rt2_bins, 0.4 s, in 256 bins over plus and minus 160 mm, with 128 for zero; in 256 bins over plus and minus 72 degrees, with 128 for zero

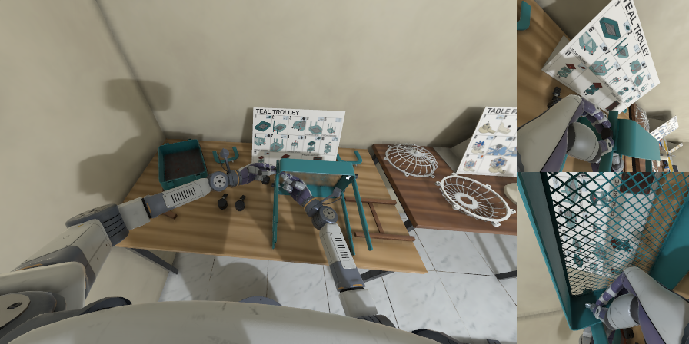R 579 -56 146, 30 84 45, 87 -5 -48, 0, tips 16 39 124, 16 52 126, 7 45 64, -11 43 57, -22 42 52. L 583 -12 161, -1 -100 0, -89 0 46, 14, tips 16 -32 125, 23 -62 125, 7 -61 125, -10 -42 56, -22 -42 51. Base. Head 5 49. Camera 128 7 677, 65 5 -76, 8 -100 0

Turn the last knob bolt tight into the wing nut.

0 128 128 128 128 128 128 255 128 133 126 129 123 126 128 128 128 128 128 128 128 128 128 128 129 129 128 85 128 254 128 128 128 128 128 128 128 128 128 128 128 128 128 128 128 128 128 128 128 128
